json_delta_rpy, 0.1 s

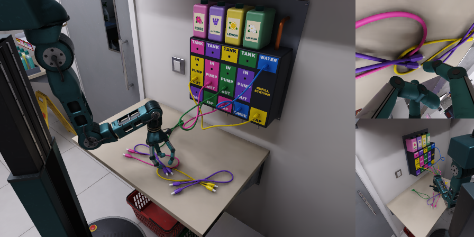R 389 -26 946, 17 -54 -82, 24 -79 57, 37, tips 0 30 106, 22 13 152, -22 13 152. Base. Camera 338 -815 1713, 12 82 -56, 99 -16 -2

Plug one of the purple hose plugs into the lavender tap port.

{}
